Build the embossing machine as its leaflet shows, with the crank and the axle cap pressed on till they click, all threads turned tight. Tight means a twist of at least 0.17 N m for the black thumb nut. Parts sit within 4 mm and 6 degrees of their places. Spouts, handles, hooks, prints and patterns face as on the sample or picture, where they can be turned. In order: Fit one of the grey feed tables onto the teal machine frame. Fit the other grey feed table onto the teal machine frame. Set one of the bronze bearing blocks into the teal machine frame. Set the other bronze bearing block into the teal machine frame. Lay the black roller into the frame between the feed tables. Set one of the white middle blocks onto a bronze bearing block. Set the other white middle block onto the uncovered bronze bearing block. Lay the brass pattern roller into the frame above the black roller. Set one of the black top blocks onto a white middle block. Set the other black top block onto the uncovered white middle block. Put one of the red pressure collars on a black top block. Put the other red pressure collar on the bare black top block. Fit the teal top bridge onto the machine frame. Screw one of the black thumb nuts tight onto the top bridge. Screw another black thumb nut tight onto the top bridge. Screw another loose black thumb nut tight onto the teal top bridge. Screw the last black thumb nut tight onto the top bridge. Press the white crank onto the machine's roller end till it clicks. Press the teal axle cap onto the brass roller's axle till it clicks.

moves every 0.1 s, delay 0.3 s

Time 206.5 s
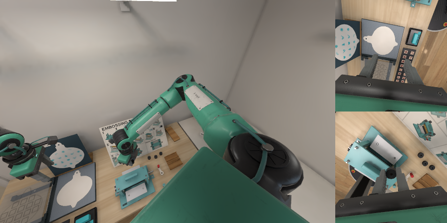C541 R446663327501600500515500599022e516568373 L377630303500600500543500410059e358544217

R479505480500482501500
R483513484500483500500
R488519488500484500500
R493521493500487500500
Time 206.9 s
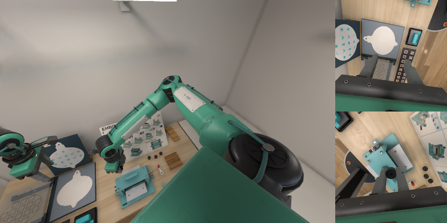C541 R435663318501600500488500599022e503569368 L377630303500600500543500410059e358544217

R498519497500491500500e491508494
R501514498500494500500
R501507499
hold
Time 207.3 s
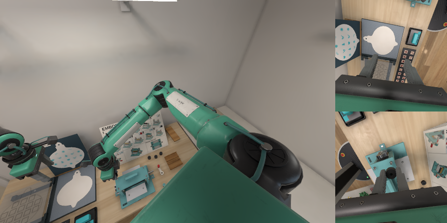C541 R432671314502600500469501595022e497574365 L377631303500600500543500410059e358544217

R501500500
hold
hold
hold
